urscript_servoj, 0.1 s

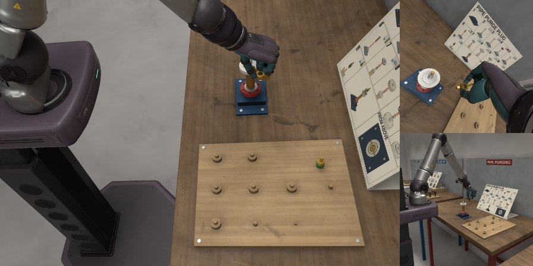R joints -9 30 0 113 46 0 -46, 553 96 1036, 1 0 -100, 99 16 1, 7, tips 15 32 124, 16 62 125, 6 45 62, -10 43 56, -22 42 51. Torso joints 803. Base. Camera 519 -558 1689, -13 59 -80, 99 5 -13
servoj([-0.1638, 0.5199, -0.0009, 1.9735, 0.8001, -0.0064, -0.8007])
rq_move(237)
set_thumb([0.015, 0.032, 0.124])
set_index([0.016, 0.062, 0.125])
set_middle([0.006, 0.045, 0.062])
set_ring([-0.010, 0.043, 0.056])
set_little([-0.022, 0.042, 0.051])
set_torso([0.803])
set_base([0.000, 0.000, 0.0000])

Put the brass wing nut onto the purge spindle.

servoj([-0.3383, 0.4799, -0.0867, 1.9815, 0.7962, 0.0533, -0.7720])
rq_move(255)
set_thumb([0.017, 0.045, 0.120])
set_index([0.017, 0.050, 0.122])
set_ring([-0.011, 0.043, 0.055])
set_base([0.000, 0.000, -0.0005])
